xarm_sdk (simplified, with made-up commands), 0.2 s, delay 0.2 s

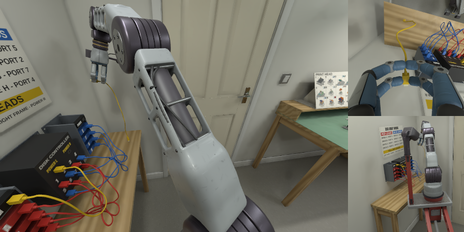R 966 21 1246, 10 28 -95, -95 31 0, 0, tips 19 -7 130, 18 6 132, -18 12 130, -18 -14 131. Base. Camera 277 132 1414, 65 -56 -51, -65 -76 0
arm.set_servo_cartesian([966.2, 20.9, 1246.1, -179.9, 17.3, -108.3])
arm.set_gripper_position(0)
arm.move_thumb(19.0, -6.8, 130.4)
arm.move_index(18.4, 5.6, 131.6)
arm.move_middle(-18.4, 12.3, 129.8)
arm.move_ring(-18.4, -13.5, 130.9)
base.move(0.0, 0.0, 0.0)

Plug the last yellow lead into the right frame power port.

arm.set_servo_cartesian([963.5, 56.0, 1204.1, -179.8, 13.5, -106.4])
arm.move_thumb(18.6, 10.2, 117.0)
arm.move_index(18.4, -21.1, 108.4)
arm.move_middle(-18.4, -13.8, 111.5)
arm.move_ring(-18.4, 14.2, 110.5)
